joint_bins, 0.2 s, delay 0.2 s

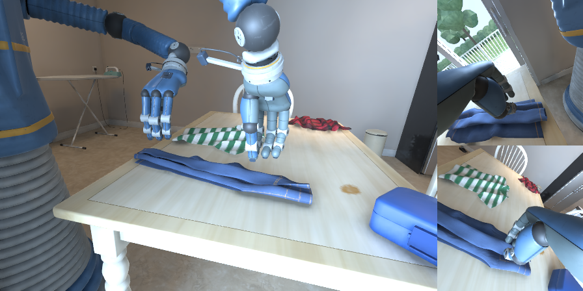R joints 123 22 -23 90 -101 37 51, 668 -561 111, -3 -5 -100, 86 50 -6, 20, tips 27 52 198, 37 98 200, 7 98 199, -22 99 194. L joints 83 -4 75 69 -46 -54 -76, 478 -273 110, -10 -11 -99, 61 78 -14, 19, tips 27 -53 198, 37 -98 200, 7 -98 199, -22 -99 194. Torso joints 304. Camera 257 -1018 325, 50 80 -32, 85 -52 5

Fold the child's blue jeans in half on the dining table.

119 130 133 125 135 126 120 33 128 128 128 128 128 128 128 128 128 128 128 128 123 125 123 123 127 131 125 33 128 128 128 128 128 128 128 128 128 128 128 128 128
